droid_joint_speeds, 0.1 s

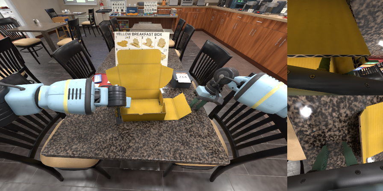R joints 105 48 -73 82 -88 82 -151, 590 -279 784, 0 30 -95, -3 95 30, 34. L joints 121 27 -103 103 49 -81 81, 602 133 790, 56 18 -81, -2 98 20, 19. Torso joints 317. Base. Head 0 44. Camera 222 0 1222, 72 0 -69, 0 -100 0

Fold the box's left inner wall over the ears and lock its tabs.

[0.00, 0.00, 0.00, 0.00, 0.00, 0.00, 0.00, 0.69, -0.02, -0.01, -0.01, -0.02, -0.02, 0.01, 0.01, 0.74, 0.000, 0.000, 0.000, 0.00, 0.00, 0.00]
